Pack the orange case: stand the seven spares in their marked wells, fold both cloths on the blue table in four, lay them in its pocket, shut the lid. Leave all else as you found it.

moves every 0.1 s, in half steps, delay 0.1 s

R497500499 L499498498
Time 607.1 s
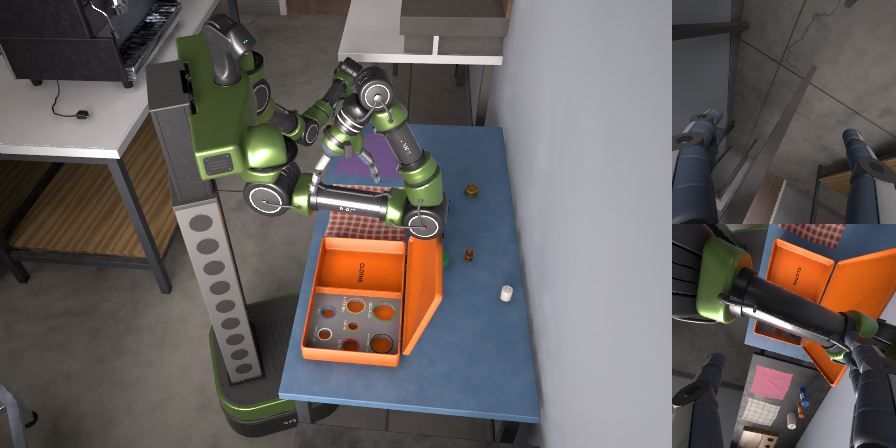C544 R494711502500600500596500527126t500425646i512574647m488574647e540735499 L496836768523588542408533481126t500575645i512426647m488426647e453799678

R497496499 L497494499
R497488499e501490502 L497486499e503486501
R498474496e501476502 L497472499e501472502
R498458496e501462502 L497456499e503456501
R496444497e501446502 L499442498e503446501
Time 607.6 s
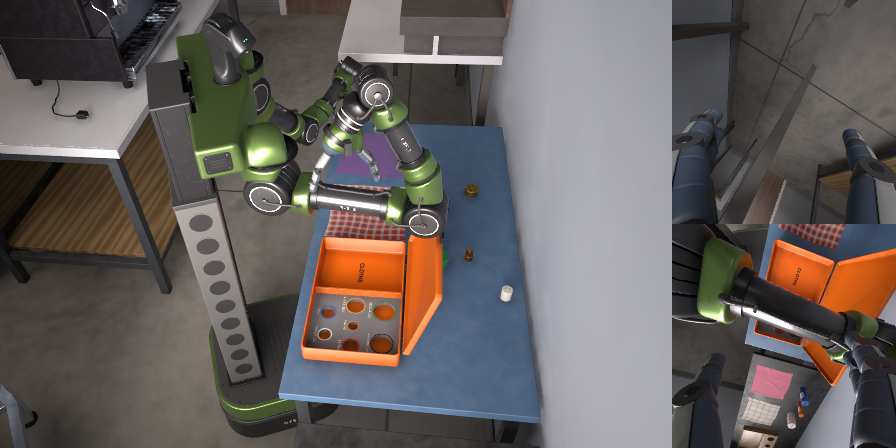C544 R494709502500600500596500527126t500425646i512574647m488574647e540734499 L496834768523588542408533481126t500575645i512426647m488426647e453797678

R496434497e502436504 L499432498e504440503
R497432499e502434504 L499430498e504438503
R497436499e502440504 L499434498e503440501
R499440498e502444504 L497440499e503442501
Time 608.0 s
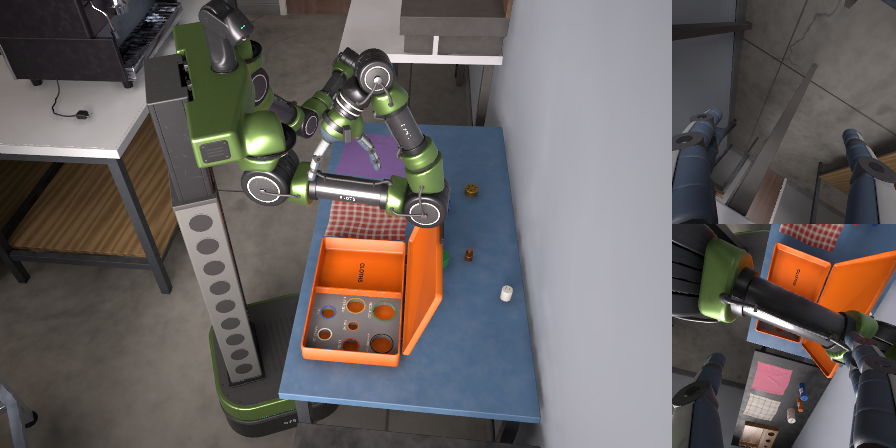C544 R494700502500600500596500527126t500425646i512574647m488574647e540724499 L496824768523588542408533481126t500575645i512426647m488426647e453789678

R499446498e500448504 L497444499e501444502
R499446498e502448504 L497444499e501444502
R496444497e502448504 L499442498e503444501
R496446497e501448502 L499444498e503444501
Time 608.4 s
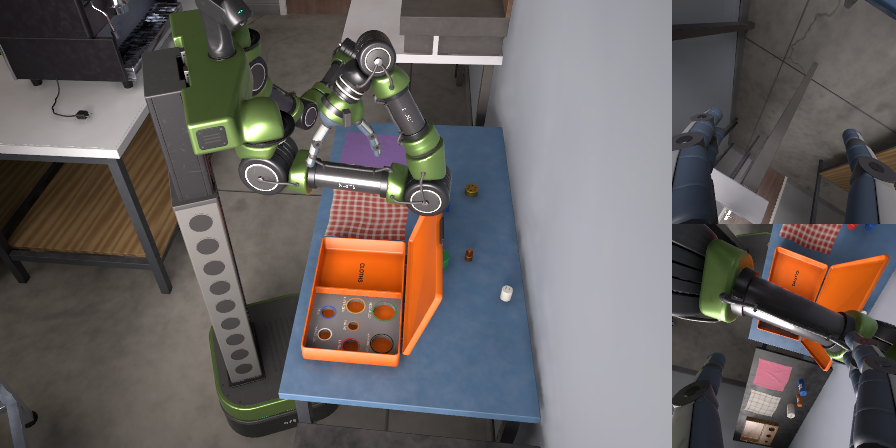C544 R494690502500600500596500527126t500425646i512574647m488574647e540715499 L496815768523588542408533481126t500575645i512426647m488426647e453780678

R496446497e501450502 L499446498e503444501
R497448499e500452504 L497446499e503444501
R497446499e500450504 L497446499e501444502
R497446499e500450504 L497446499e501444502
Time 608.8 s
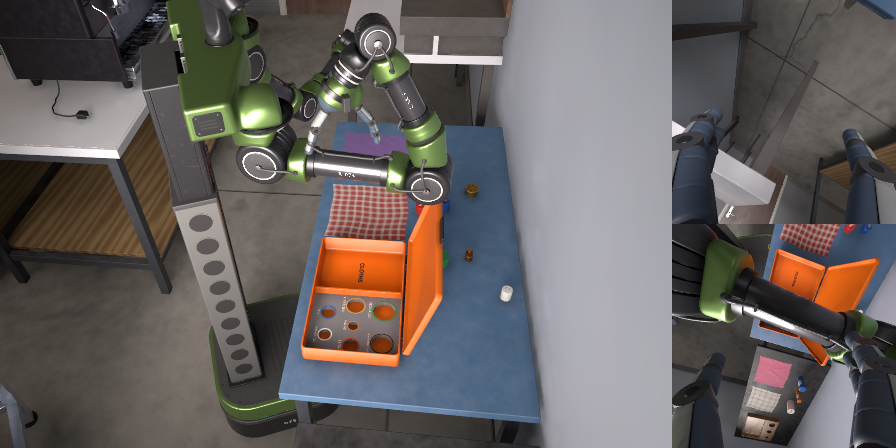C544 R494681502500600500596500527126t500425646i512574647m488574647e540704499 L496805768523588542408533481126t500575645i512426647m488426647e453769678

R497446499e501448502 L499444498e503444501
R496446497e499450503 L499446498e503444501
R496454497e499456503 L499452498e502444499
R498466496e499470503 L497464499e500452500
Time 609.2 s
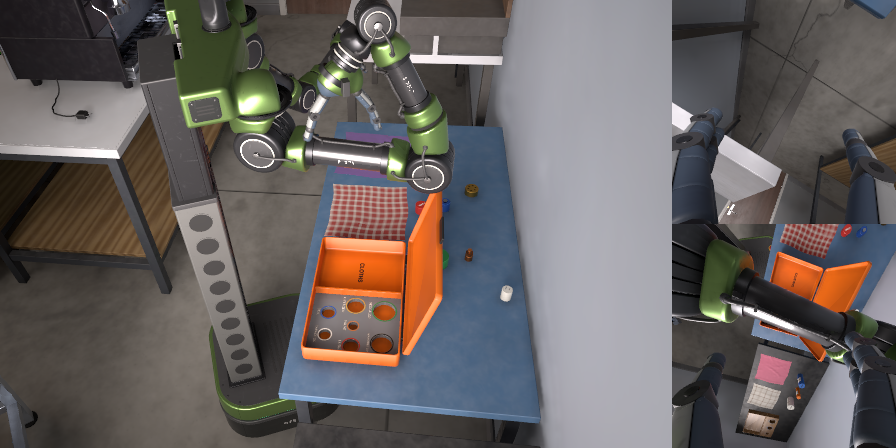C544 R494673502500600500596500527126t500425646i512574647m488574647e540698499 L496798768523588542408533481126t500575645i512426647m488426647e453762678

R499480498 L497478499
hold
R497496499
hold
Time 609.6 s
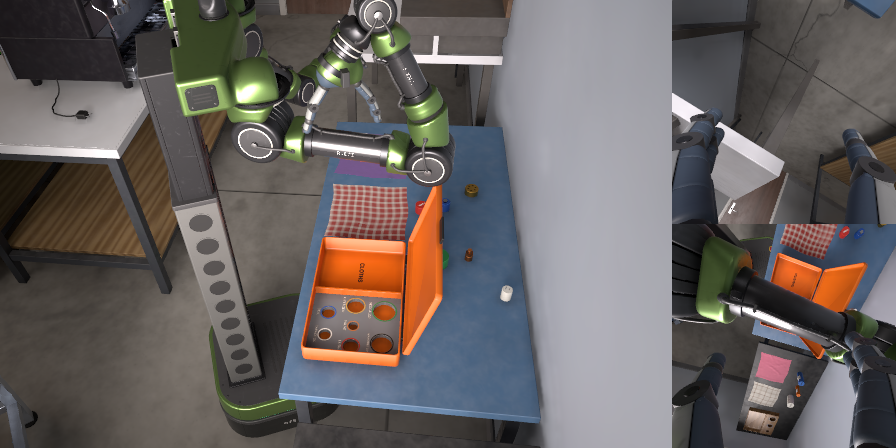C544 R494669502500600500596500527126t500425646i512574647m488574647e540694499 L496794768523588542408533481126t500575645i512426647m488426647e453757678

hold
L496496497500502500500t500499500i500501500m500501500
L488498486498514501500t500491500i500509500m500509500
L476498474496526504500t500488500i500512500m500512500
L464498460495540507500t500489500i500511500m500511500
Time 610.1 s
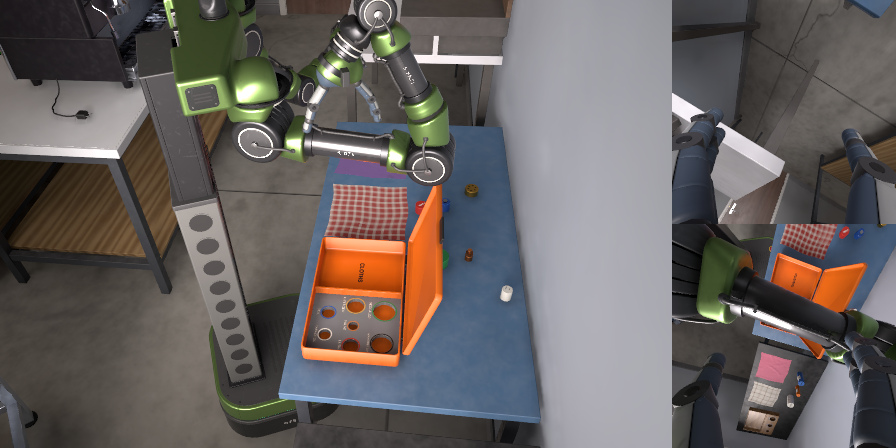C544 R494669502500600500596500527126t500425646i512574647m488574647e540693499 L496794768524588541407533484122t500570646i512431647m488431647e452758677

L453498450493550508500t500489500i500511500m500511500
L444496441492554511500t500489500i500511500m500511500
L439494436491556513500t500489500i500511500m500511500
L433492433492556515500t500498500i500501500m500501500
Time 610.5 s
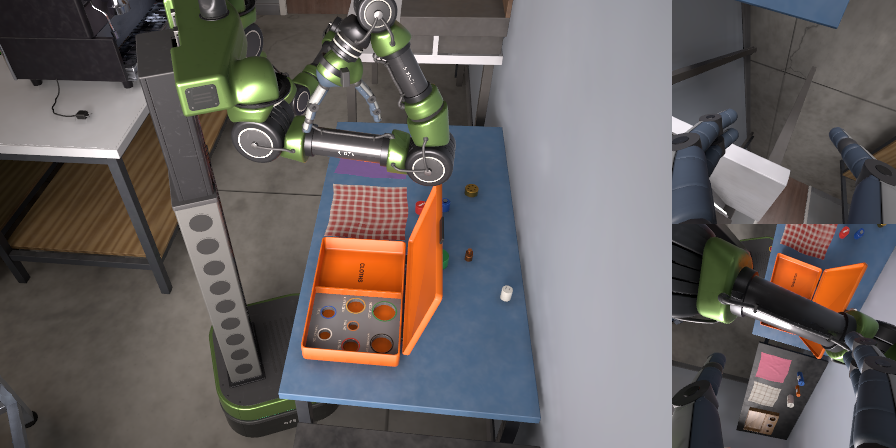C544 R494669502500600500596500527126t500425646i512574647m488574647e540693499 L489794760529591530404528508094t500556646i512445647m488445647e445765670

L430492430493556517500t500488500i500509500m500509500
L426490427494556519500t500499500i500500499m500500499
L421488425493554521500t500488500i500510500m500510500
L416486425494554523500t500500499i500501500m500501500
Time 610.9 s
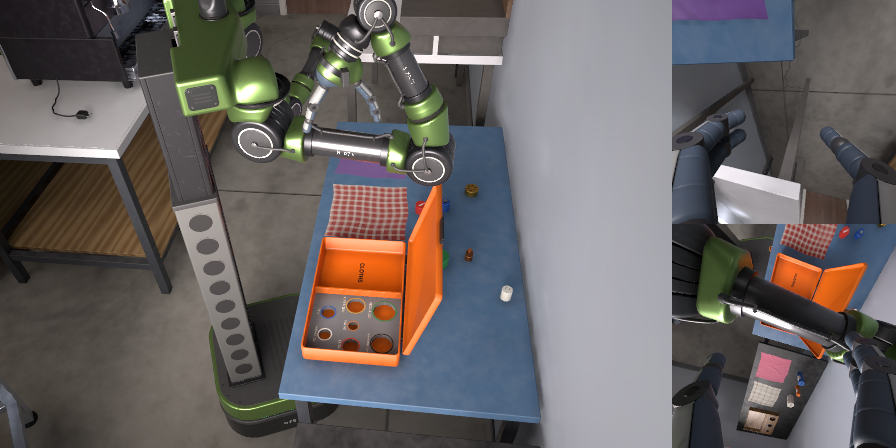C544 R494669502500600500596500527126t500425646i512574647m488574647e540694500 L479793750529594519408522533080t500548646i512451647m488451647e440769664

L413484423494552523500t500501499
L410480422493552526500i500498500m500498500
L406478419494552528500
L404474418493550530500
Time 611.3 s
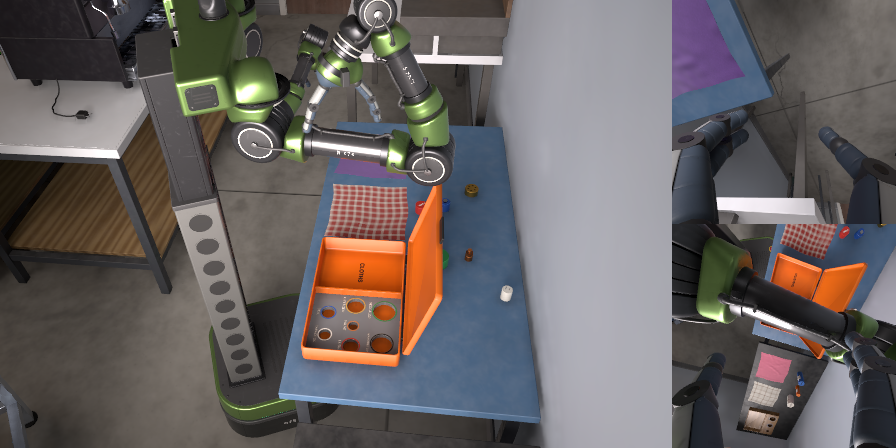C544 R494669502500600500596500527126t500425646i512574647m488574647e540694500 L464790736519598507421511560079t500548645i512453647m488453647e432775653

L403474421493548530500
L414474431494542528500
L431478447495532522500
L456486466498520514500
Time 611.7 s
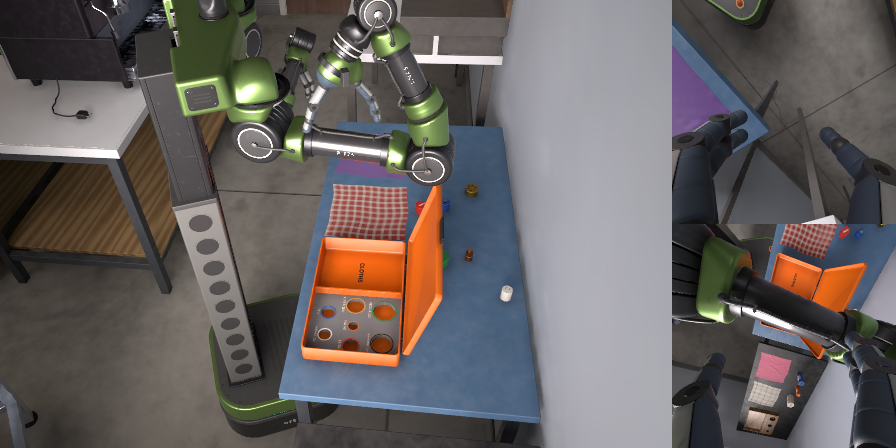C544 R494669502500600500596500527126t500425646i512574647m488574647e540694500 L449786724505600501438502578079t500549645i512452647m488452647e427778644

L476492483499510507500
hold
hold
hold
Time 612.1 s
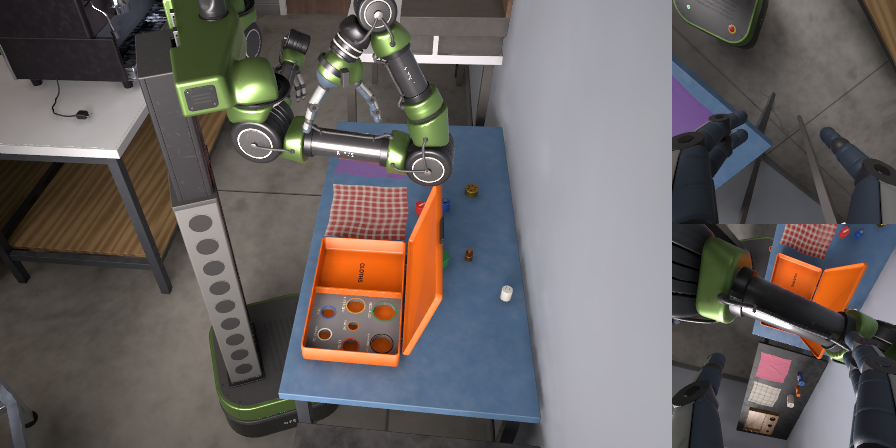C544 R494669502500600500596500527126t500425646i512574647m488574647e540694500 L445785721500600501443500582079t500549645i512452647m488452647e426778642

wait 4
L497498499
hold
hold
B500500498
B501501492
L497500499 B501502484
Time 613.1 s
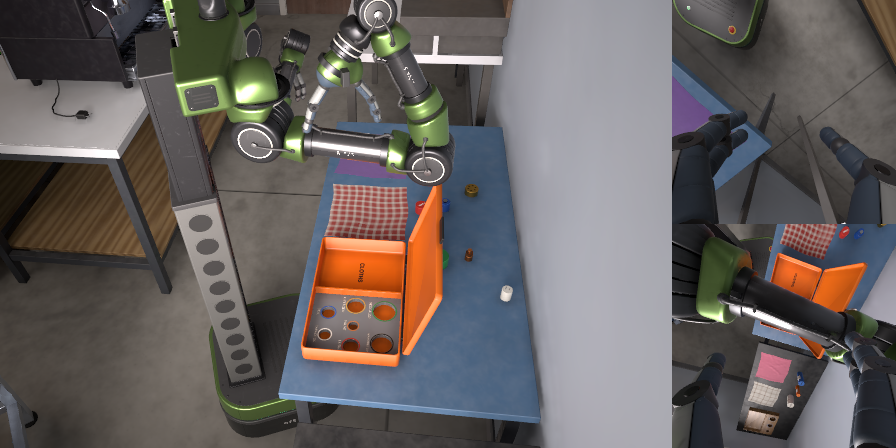C544 R494669501500600500596500526126t500425646i512574647m488574647e540694499 L446785721500600500443500582079t500549645i512452647m488452647e426778642

B502503475
B503503466
B504504458
B504505451
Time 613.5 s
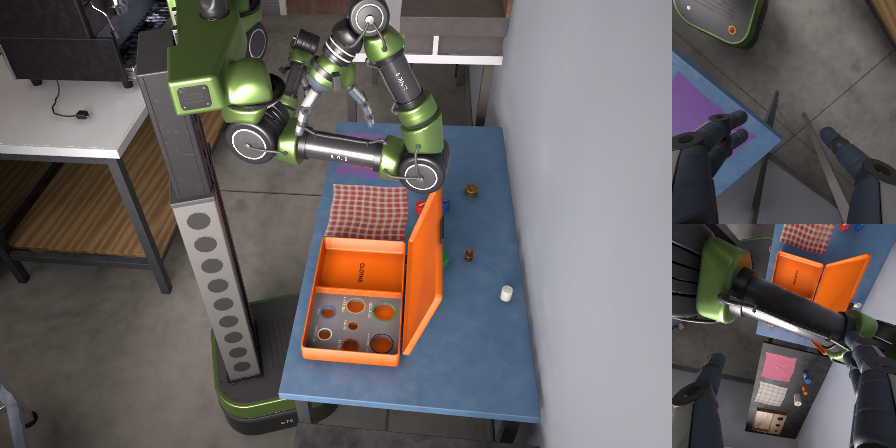C544 R488669497500600500598500518126t500425646i512574647m488574647e533694489 L459785719500600500451500587079t500549645i512452647m488452647e434778642

B504506444
B505507438
B506507432
B507508427
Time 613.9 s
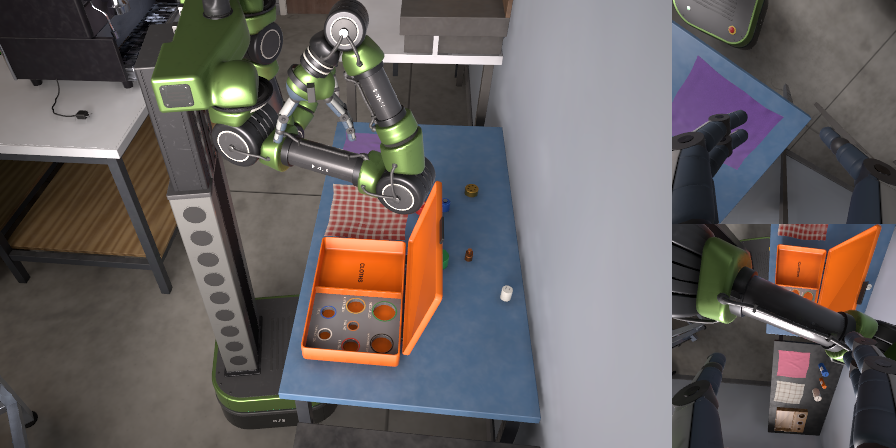C544 R478669489500600500600500504126t500425646i512574647m488574647e523694476 L482785713500600500464500593079t500549645i512452647m488452647e445778641

B507508423
R499500499 B507508420
B507508418
B507509417
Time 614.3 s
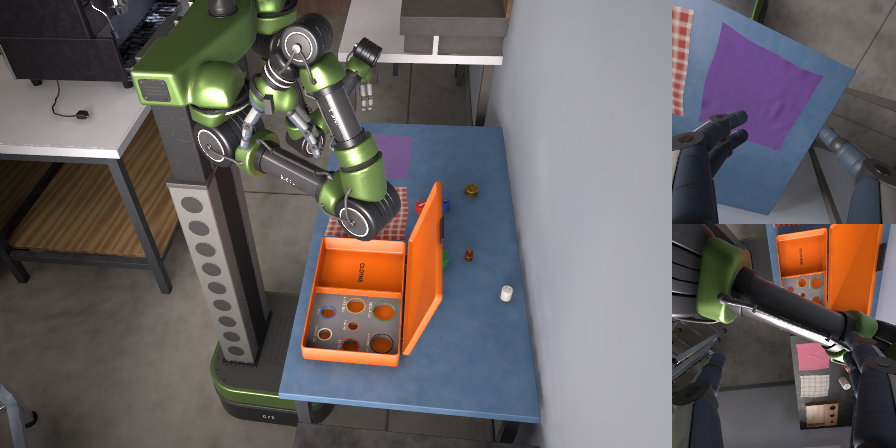C544 R461669481500600500598500481126t500425646i512574647m488574647e502694458 L515785698500600500486500599079t500549645i512452647m488452647e462778636

B507509416
B507508417
B507508419
B507508421
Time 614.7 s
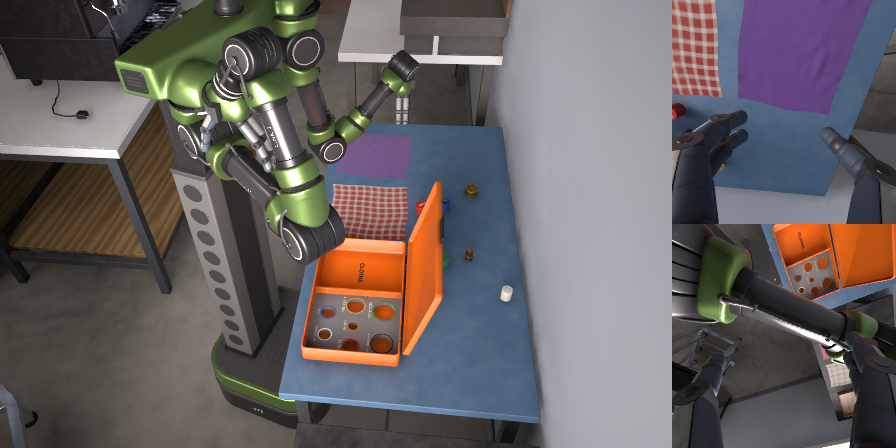C544 R438669476500600500589500455126t500425646i512574647m488574647e467694442 L550785670500600500514500599079t500549645i512452647m488452647e484778624

B507508424
B506508428
B505507433
B505506439
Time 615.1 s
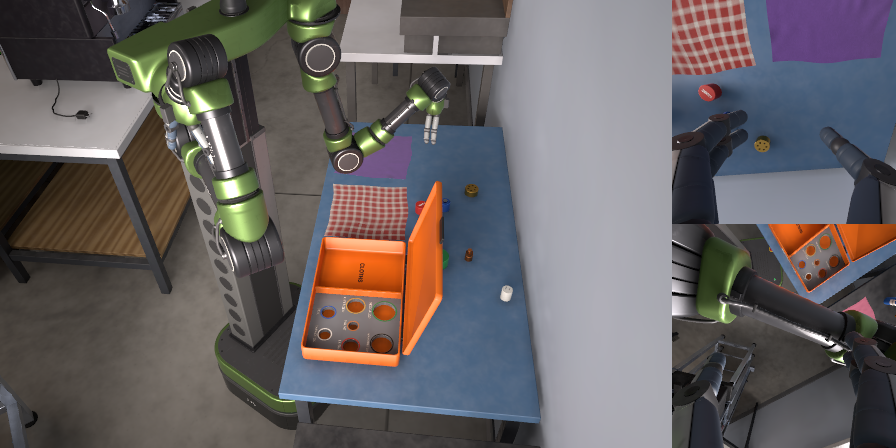C544 R419669477500600500577500436126t500425646i512574647m488574647e440694437 L571785641500600500535500594079t500549645i512452647m488452647e496778611

B505505446
B504505453
B503504460
B502504468
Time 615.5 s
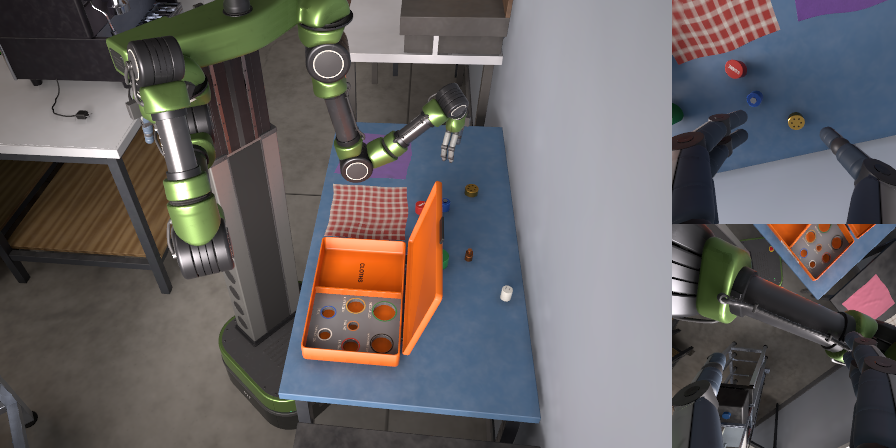C544 R407669479500600500567500426126t500425646i512574647m488574647e426694437 L581785621500600500548500588079t500549645i512452647m488452647e501778603

B502503477
B501502486
hold
hold
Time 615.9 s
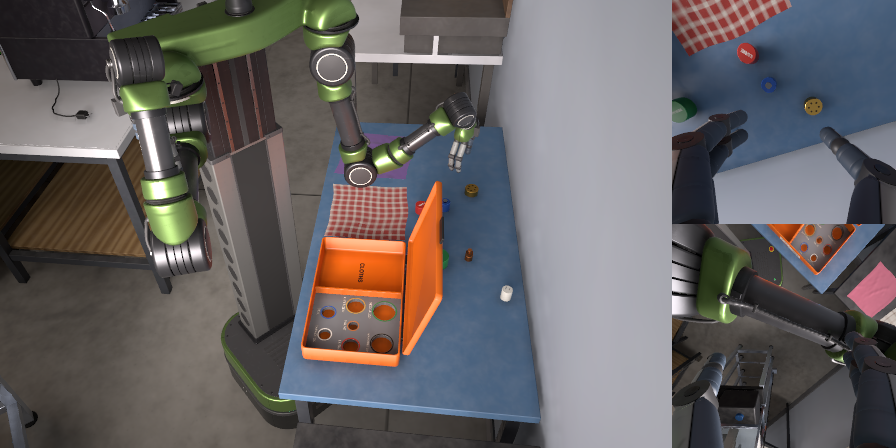C544 R401669482500600500561500421126t500425646i512574647m488574647e416694438 L585785610500600500555500584079t500549645i512452647m488452647e504778598

hold
E507501
E528504
E560508
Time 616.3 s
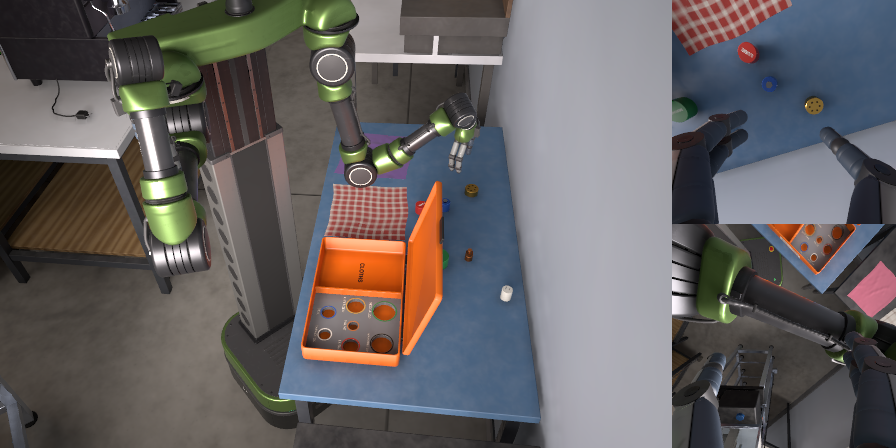C544 R401669482500600500561500421126t500425646i512574647m488574647e416694438 L585785610501600500554500584079t500549645i512452647m488452647e504778598

E594513
E622517
E640520
E646521
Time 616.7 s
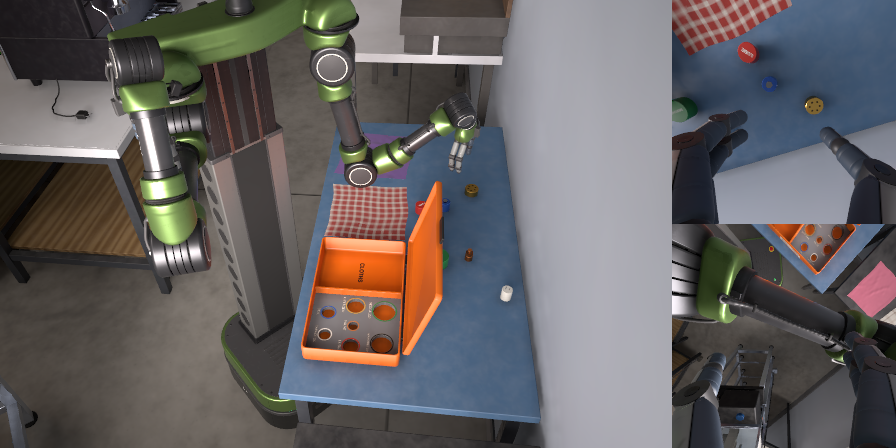C544 R401669482500600500561500421126t500425646i512574647m488574647e416694438 L585785610500600500554500584079t500549645i512452647m488452647e504778598

E639520
E619517
E589512
hold
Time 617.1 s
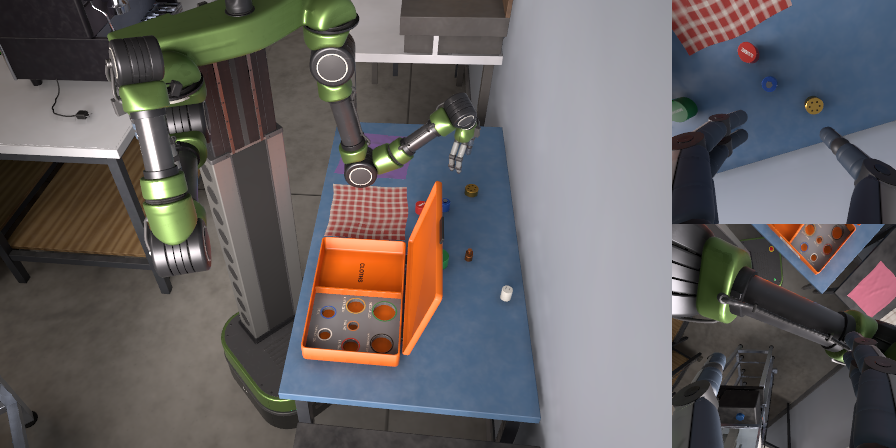C544 R401669482500600500561500421126t500425646i512574647m488574647e416694438 L585785610500600500554500584079t500549645i512452647m488452647e504778598

hold
hold
hold
hold
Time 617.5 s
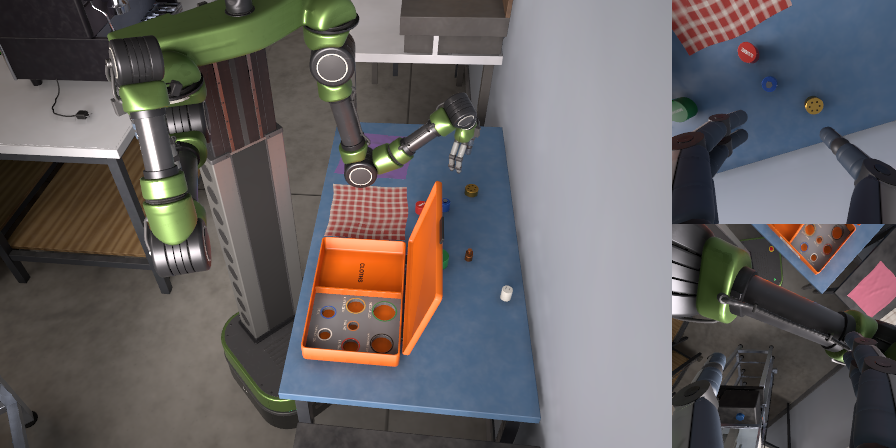C544 R401669482500600500561500421126t500425646i512574647m488574647e416694438 L585785610500600500554500584079t500549645i512452647m488452647e504778598

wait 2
L509516511500490500500t500494501i500505500m500505500
L519536521500480500500
L536564537500464500500
L550590550500450500500t500499500i500501500m500501500
